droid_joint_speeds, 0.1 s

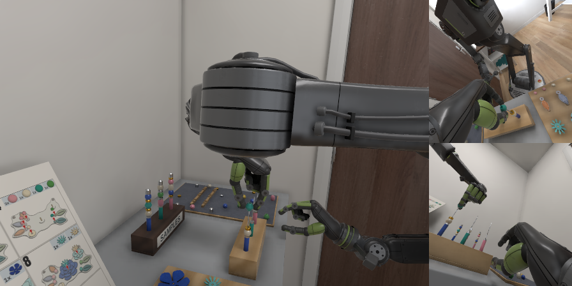R joints 4 3 -52 85 32 30 -18, 415 157 58, 69 68 -26, 31 5 95, 15, tips 15 26 125, 15 68 125, 7 43 74, -10 40 66, -22 39 60. L joints 97 66 -101 93 128 -95 -104, 375 323 160, -1 1 -100, 65 76 0, 4, tips 15 -33 124, 16 -61 126, 7 -44 66, -10 -41 59, -22 -41 53. Torso joints 472. Base. Camera -19 677 404, 82 -54 -21, -54 -84 3

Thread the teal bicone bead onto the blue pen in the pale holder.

[0.00, 0.00, 0.00, 0.00, 0.00, 0.00, 0.00, 0.85, 0.000, 0.000, 0.000, 0.000, 0.000, 0.000, 0.000, 0.000, 0.000, 0.000, 0.000, 0.000, 0.000, 0.000, 0.000, -0.10, 0.02, -0.02, 0.01, -0.05, 0.09, -0.06, 1.00, 0.000, 0.000, 0.000, 0.000, 0.000, 0.000, 0.000, 0.000, 0.000, 0.000, 0.000, 0.000, 0.000, 0.000, 0.000, 0.000, 0.000, 0.000, 0.00]
